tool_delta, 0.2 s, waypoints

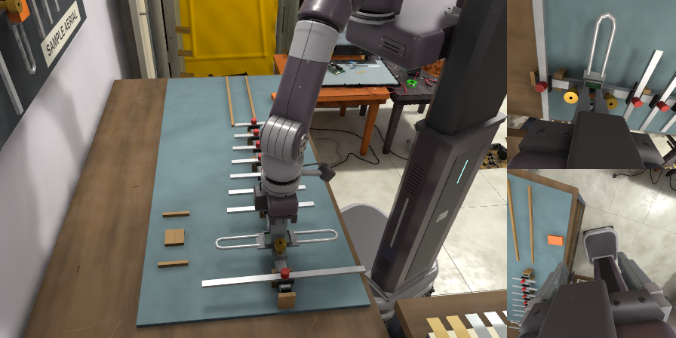R 240 406 1277, 0 100 0, 85 0 53, 94. L 56 584 530, 1 100 1, -11 -1 99, 11. Base. Camera 667, 1 63 78, 100 -2 0

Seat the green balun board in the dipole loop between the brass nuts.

R501500500500500500500 L500500501500500500510 B500500500
